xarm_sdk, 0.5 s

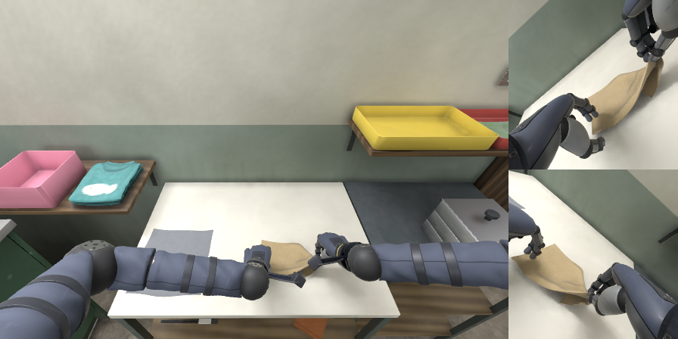R 483 -201 78, 3 5 -100, 99 10 4, 0, tips 16 48 122, 18 59 126, 3 46 121, -10 43 56, -22 42 51. L 471 -32 38, 7 -5 -100, -99 10 -7, 38, tips 15 -21 124, 24 -73 125, 6 -73 125, -10 -40 66, -21 -39 60. Base. Head 0 40. Camera 135 0 722, 77 0 -64, 0 -100 0
right.set_servo_cartesian([483.5, -200.8, 78.2, 177.7, -2.7, 96.1])
right.set_gripper_position(0)
right.move_thumb(16.4, 47.7, 121.6)
right.move_index(17.8, 59.0, 126.4)
right.move_middle(2.9, 46.5, 121.2)
right.move_ring(-10.2, 43.4, 55.7)
right.move_little(-21.9, 41.9, 50.8)
left.set_servo_cartesian([470.6, -31.9, 38.4, -175.8, -2.6, -95.7])
left.set_gripper_position(334)
left.move_thumb(15.4, -20.7, 124.5)
left.move_index(24.1, -73.4, 125.3)
left.move_middle(5.9, -73.3, 125.2)
left.move_ring(-9.5, -40.4, 66.4)
left.move_little(-21.4, -39.3, 59.8)
base.move(0.0, 0.0, 0.0)
head.move(0.0, 39.9)

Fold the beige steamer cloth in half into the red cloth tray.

right.set_servo_cartesian([483.3, -200.2, 78.5, 177.8, -2.7, 96.1])
right.move_thumb(19.2, 70.9, 108.5)
right.move_index(19.5, 37.0, 117.4)
right.move_middle(5.2, 39.9, 117.0)
right.move_ring(-10.3, 43.7, 55.5)
right.move_little(-21.4, 41.6, 51.3)
left.set_servo_cartesian([470.9, -38.4, 28.8, -175.9, -2.7, -95.7])
left.set_gripper_position(335)
left.move_thumb(15.2, -20.5, 124.5)
left.move_index(24.1, -73.8, 125.3)
left.move_middle(5.9, -73.2, 125.3)
left.move_little(-20.9, -39.2, 59.0)
head.move(0.1, 39.9)
